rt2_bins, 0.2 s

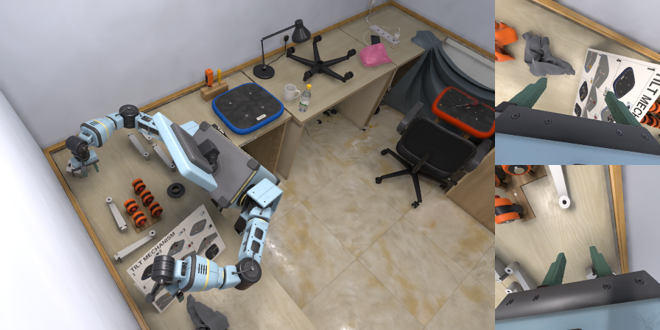R 470 -523 938, 0 1 -100, 97 -22 0, 46. L 571 240 1051, 0 0 -100, 0 -100 0, 110. Base. Camera 704 633 2333, -48 -36 -80, -68 73 7

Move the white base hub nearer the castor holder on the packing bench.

0 129 87 106 129 129 67 149 128 128 128 128 128 128 0 128 128 128
